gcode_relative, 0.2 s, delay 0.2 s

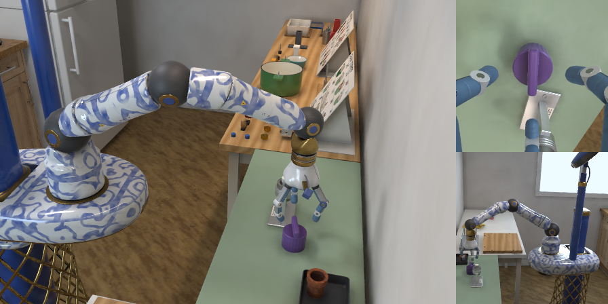R 641 22 110, 0 0 -100, -93 37 0, 84, tips 0 -50 147, 43 25 146, -43 25 147. Camera 580 -925 808, -11 86 -49, 99 14 2

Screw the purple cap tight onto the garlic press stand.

G91 G1 X-0.1 Y-0.1 Z-0.3 A0.0 B0.0 C0.0 S83.9
